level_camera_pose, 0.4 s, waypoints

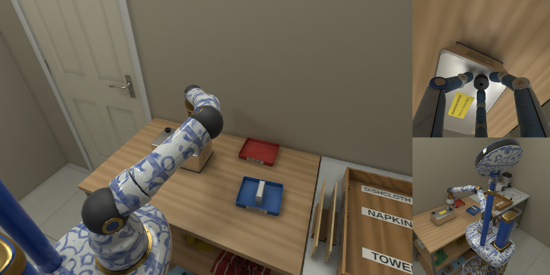R -75 707 895, 0 100 1, -49 1 -87, 35, tips 0 -25 146, 22 13 146, -22 13 146. Base. Camera 828, -3 60 80, 100 5 0
R481677474500600501451501413035t500500500i500500500m500500500 B500500500

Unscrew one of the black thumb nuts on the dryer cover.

R481677474500600500406501465036
